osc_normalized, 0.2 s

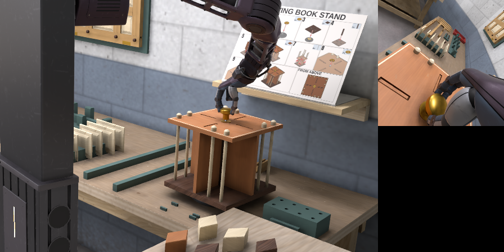R 472 -97 285, 0 -1 -100, -1 100 -1, 31, tips 11 18 104, 20 61 106, 6 61 105, -8 34 53, -18 33 48. Base. Camera -729 -1256 696, 65 71 -27, 75 -66 6

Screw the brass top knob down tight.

[0.000, 0.002, 0.000, -0.002, 0.000, -0.255, 0.59, 0.000, 0.000, 0.000, 0.000, 0.000, 0.000, -0.005, -0.007, 0.004, 0.000, 0.000, -0.009, -0.003, 0.000, -0.006, 0.000, 0.000, 0.000]
